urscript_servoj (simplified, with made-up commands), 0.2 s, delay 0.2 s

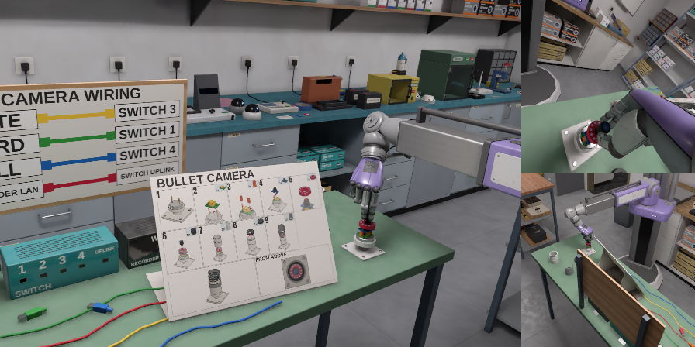R joints 28 87 214 30 -111 -125, 621 -216 109, -1 2 -100, -21 98 2, 14, tips 15 33 122, 24 63 123, 6 60 123, -8 28 64, -17 31 57. Torso joints 694. Base. Camera 300 890 604, 47 -81 -35, -85 -53 8
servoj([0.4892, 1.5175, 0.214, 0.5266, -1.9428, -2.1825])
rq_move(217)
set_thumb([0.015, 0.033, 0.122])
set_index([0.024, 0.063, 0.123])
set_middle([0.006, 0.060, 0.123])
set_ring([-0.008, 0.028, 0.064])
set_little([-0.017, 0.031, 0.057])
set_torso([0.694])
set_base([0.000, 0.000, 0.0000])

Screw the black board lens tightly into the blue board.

servoj([0.4948, 1.5132, 0.210, 0.5400, -1.9204, -2.1497])
rq_move(254)
set_thumb([0.015, 0.044, 0.119])
set_index([0.023, 0.057, 0.122])
set_middle([0.005, 0.054, 0.120])
set_base([0.000, 0.000, -0.0001])
